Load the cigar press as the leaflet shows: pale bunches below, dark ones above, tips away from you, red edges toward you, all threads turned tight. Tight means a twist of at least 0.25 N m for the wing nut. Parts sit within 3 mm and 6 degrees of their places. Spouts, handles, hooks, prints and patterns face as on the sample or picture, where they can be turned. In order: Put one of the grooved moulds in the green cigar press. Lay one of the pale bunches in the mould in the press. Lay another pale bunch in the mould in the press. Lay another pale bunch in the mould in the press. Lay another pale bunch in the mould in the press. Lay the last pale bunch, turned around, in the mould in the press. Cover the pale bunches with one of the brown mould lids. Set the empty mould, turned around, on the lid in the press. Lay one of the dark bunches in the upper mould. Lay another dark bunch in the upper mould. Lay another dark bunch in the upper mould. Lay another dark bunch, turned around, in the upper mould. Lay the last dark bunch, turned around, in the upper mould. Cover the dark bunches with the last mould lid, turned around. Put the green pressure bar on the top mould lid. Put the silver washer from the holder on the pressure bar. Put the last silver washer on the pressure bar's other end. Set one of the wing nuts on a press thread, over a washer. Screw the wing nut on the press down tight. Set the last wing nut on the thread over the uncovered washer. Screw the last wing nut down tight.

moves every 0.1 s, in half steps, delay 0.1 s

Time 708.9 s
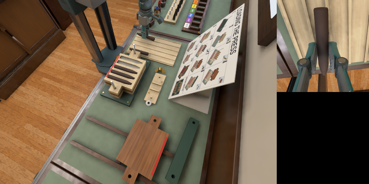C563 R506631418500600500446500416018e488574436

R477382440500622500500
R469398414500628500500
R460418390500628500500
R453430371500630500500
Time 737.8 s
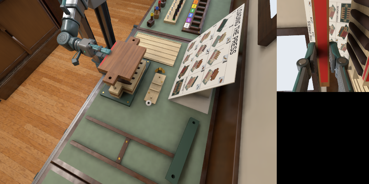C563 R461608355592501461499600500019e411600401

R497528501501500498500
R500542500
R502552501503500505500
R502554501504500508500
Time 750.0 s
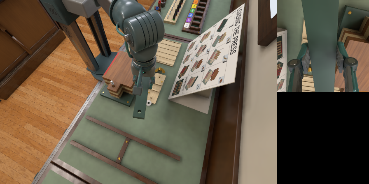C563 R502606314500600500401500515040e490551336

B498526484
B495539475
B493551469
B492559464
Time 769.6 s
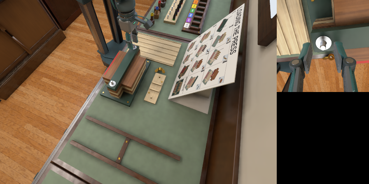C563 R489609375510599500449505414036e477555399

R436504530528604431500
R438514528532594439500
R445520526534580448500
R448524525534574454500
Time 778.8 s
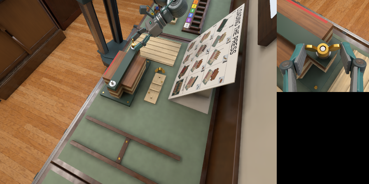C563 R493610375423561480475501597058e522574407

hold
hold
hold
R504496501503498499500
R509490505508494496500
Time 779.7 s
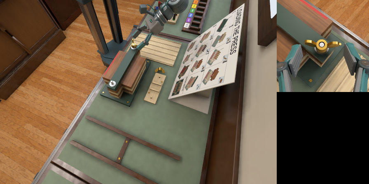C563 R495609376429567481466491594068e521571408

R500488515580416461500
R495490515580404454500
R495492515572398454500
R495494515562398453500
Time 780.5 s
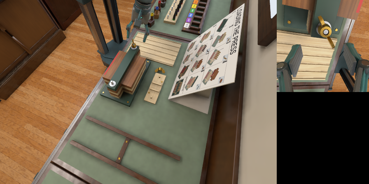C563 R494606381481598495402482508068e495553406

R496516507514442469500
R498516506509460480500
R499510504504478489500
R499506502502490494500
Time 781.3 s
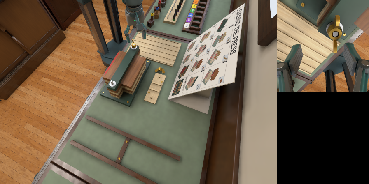C563 R493609382500600500404500474068e484554405

R560498528
R587498511
R592498475
R568500434
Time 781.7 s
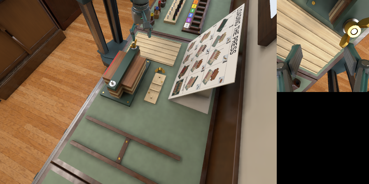C563 R502609384500600500403500474068e490554407

R531502405
R478502407
R434502426
R406500474
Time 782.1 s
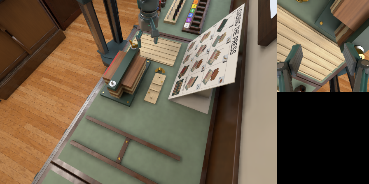C563 R506609372500600501403500474067e497554396

R402500519
R429500565
R465500594
R519500597
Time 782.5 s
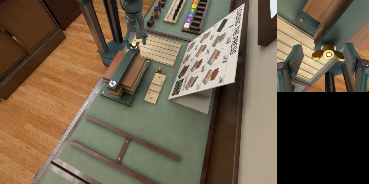C563 R493609374500600500403500474067e484554396

R563500577
R593500532
R598502483
R575502438
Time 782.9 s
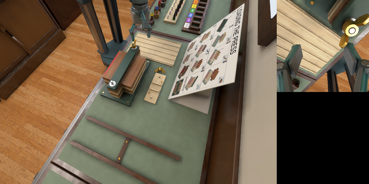C563 R501609385500600500403500474068e489554408

R538502407
R485500403
R440500420
R408500466
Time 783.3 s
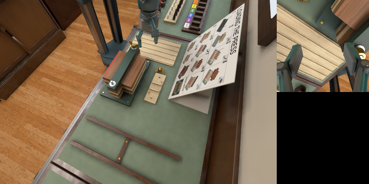C563 R506609372500600501403500474067e497554396

R399500514
R423500561
R460500592
R515500597
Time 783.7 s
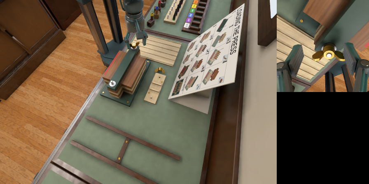C563 R493609374500600500403500474067e485554395

R558502580
R590502535
R598502490
R580500442
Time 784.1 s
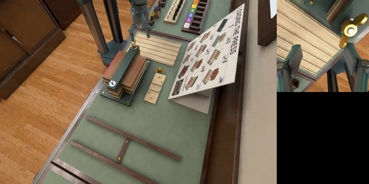C563 R500610385500600500403500474068e488555407

R545500412
R491500403
R445502417
R410502460
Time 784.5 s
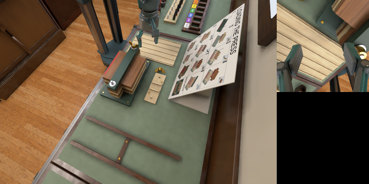C563 R507610373500600501403500474067e497554397

R399500507
R419500556
R453500588
R507500597
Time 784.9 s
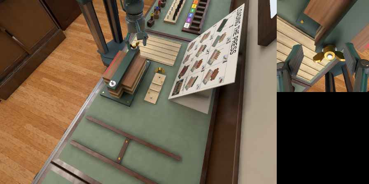C563 R493610373500600500403500474067e485555395

R553500584
R587500543
R600500497
R582502449
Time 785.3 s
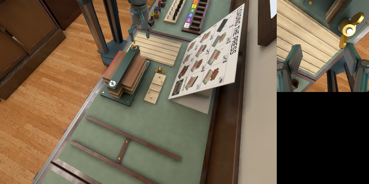C563 R500610385500600500403500474068e488555407

R551502414
R498502403
R450500413
R414500453
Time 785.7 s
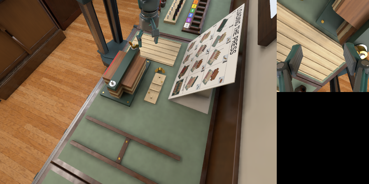C563 R507610373500600500403500474067e497555397

R401500500
R421502548
R454500578
R482500570
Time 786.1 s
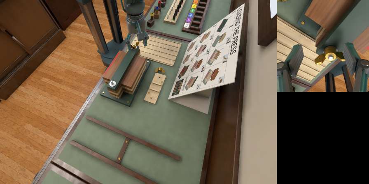C563 R494610373500600500403500474067e486555394

R496500545
hold
hold
hold
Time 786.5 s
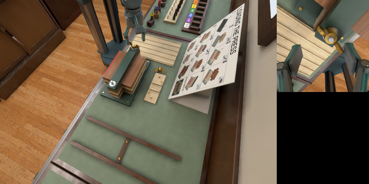C563 R492610380500600500403500474068e483555403

hold
hold
R499500496
R497500491
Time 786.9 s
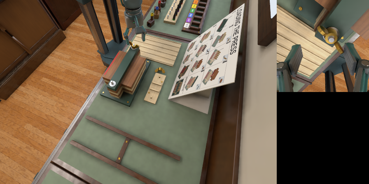C563 R492610380500600500403500474068e483555403

R492500480500498500500
R488500473498496499483
R488500473
R491502476500496500467
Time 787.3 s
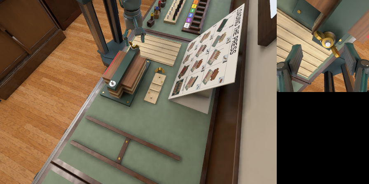C563 R491610377500600500404500473064e483555401

hold
R498500493500498500500
R499500497
R500500500500502500500
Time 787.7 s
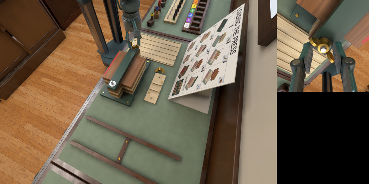C563 R490610375500600500404500471034e482555398

R500500500500510500500
R500500500500524500500
R500500500500548500500
R500500500500570500500
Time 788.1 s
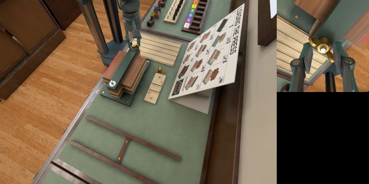C563 R490610375500600500402500478034e482555398

R500500500500590500500
R500500500500600500500
R500500500500604500500
R500500500500600500500
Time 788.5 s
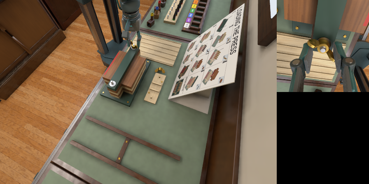C563 R490610375500600500403500524034e482555398

R500500500500582500500
R500500500500562500500
R500500500500538500500
hold
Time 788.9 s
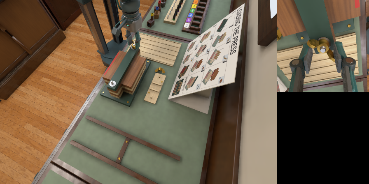C563 R490610375500600500421500561035e482555398

hold
hold
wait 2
R500500500500506500511
hold
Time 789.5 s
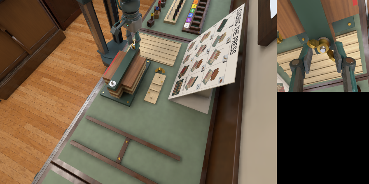C563 R490610375500600500424500565035e482555398

hold
hold
hold
hold
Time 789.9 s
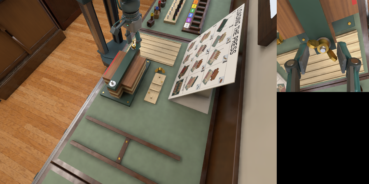C563 R490610375500600500425500566046e482555398

R500496500
R499488502
R505474497503496499500
R515462492507490498500
R533462481516484497500
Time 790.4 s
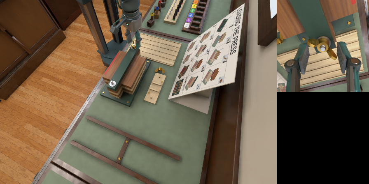C563 R490609375500600500425500566046e482554398

R555476467523476495500
R574500453528472492500
R592524442531470489500
R601546436532468487500
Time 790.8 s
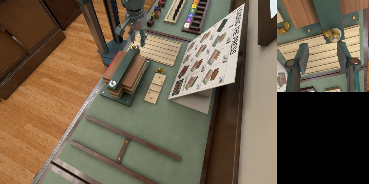C563 R497604371502599510418496558046e487550388

R605562435532466487500
R600574438532466485520
R589588445531466483500
R573598456531468481500
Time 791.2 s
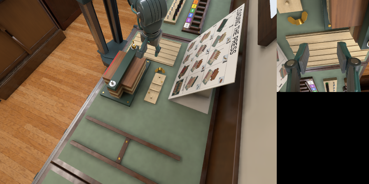C563 R513613361505596527409493541047e500559368

R555606467530470480500
R536602480527474481500
R521584488519480485500
R510558495514486490500
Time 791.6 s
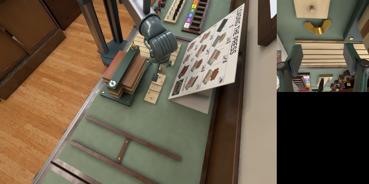C563 R523628354509589544403497525066e508576353

R505532497
hold
hold
hold
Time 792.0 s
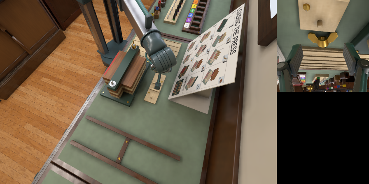C563 R524635354510586550402500519066e509584348

hold
R499504502
R500510506498500499500
R501518511
R503526516
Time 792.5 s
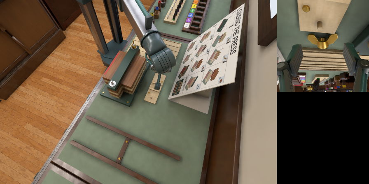C563 R524636354510586549402501519066e509585349

R504532520
R504534520
R503528516
R503522511
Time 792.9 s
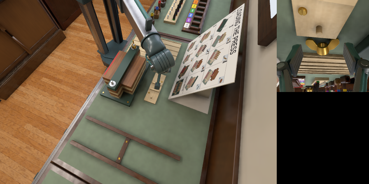C563 R525641357510587549402501519066e509588352

R502514507
R501508504500500500460
R499502502500500500460
R499500502500500500460
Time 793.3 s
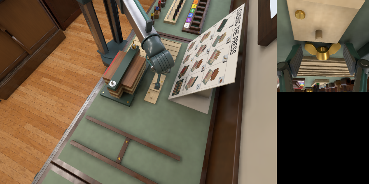C563 R525643358510587549402501519064e509591353

R500500500500500500460
R500500500500500500490
R500500500500500500490
R500498500500498500490
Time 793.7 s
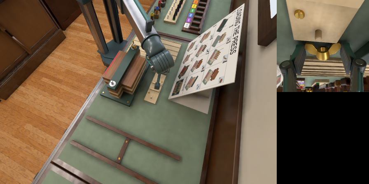C563 R525643358510587549402501519056e509591353

R502488501499498496500
R502472501497494491500
R502438501490486474500
R501404498483476455500
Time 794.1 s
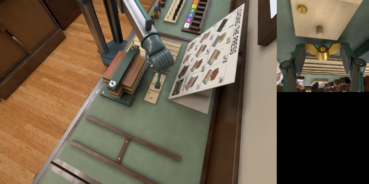C563 R525641358511587548401504517056e509590353

R497374495473464434500
R492358491463456419500
R478364484453452411500
R460380474447450411500
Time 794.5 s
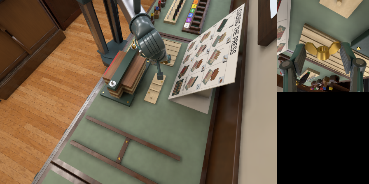C563 R525623357533586540407537495056e499575357

R434408458440452413500
R411434444435454414500
R390460431430458417500
R374478421425462419500
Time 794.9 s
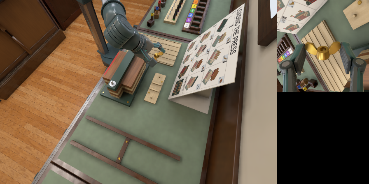C563 R514608351562574526439567457056e477566361

R363488416420468422500
R358492414415472424500
R358494414412476427500
R359496415411482431500
